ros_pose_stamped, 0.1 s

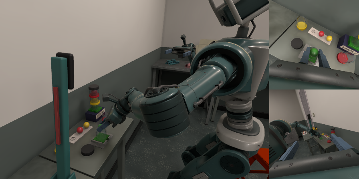R 346 -98 1163, 5 100 -7, 100 -5 -1, 110. L 414 430 892, 56 37 -74, 56 -83 1, 28. Base. Camera -34 788 1301, 56 -74 -38, -79 -62 4
right_pose: {position: {x: 0.3459, y: -0.0980, z: 1.1630}, orientation: {x: -0.533, y: -0.501, z: -0.491, w: 0.474}}
right_gripper: {position: 0.1100}
left_pose: {position: {x: 0.4144, y: 0.4302, z: 0.8921}, orientation: {x: -0.890, y: -0.274, z: -0.348, w: 0.103}}
left_gripper: {position: 0.0278}
base: {forward: 0.0000, left: 0.0000, turn_left: 0.000}

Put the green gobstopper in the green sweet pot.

left_pose: {position: {x: 0.4150, y: 0.4314, z: 0.8921}, orientation: {x: -0.890, y: -0.275, z: -0.348, w: 0.103}}
left_gripper: {position: 0.0232}
